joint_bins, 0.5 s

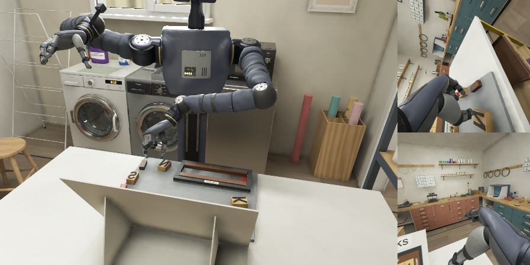R joints 63 111 -38 141 -127 61 -64, 442 -404 432, 74 21 -64, 51 -80 33, 96, tips 15 -12 123, 21 106 124, 4 106 125, -13 107 122, -28 104 102. L joints 75 3 -110 112 15 -62 40, 382 -170 67, 54 -2 -84, -10 99 -9, 22, tips 15 -22 125, 15 -73 125, 6 -44 74, -10 -40 66, -21 -39 60. Torso joints 757. Base. Camera 1309 -81 627, -89 8 -45, 7 100 3

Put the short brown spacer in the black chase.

128 128 128 128 127 128 128 255 128 128 128 128 128 128 128 128 128 128 128 128 128 128 128 119 108 120 110 107 134 88 56 128 128 128 128 128 128 128 128 128 128 128 128 128 128 128 129 128 128 128
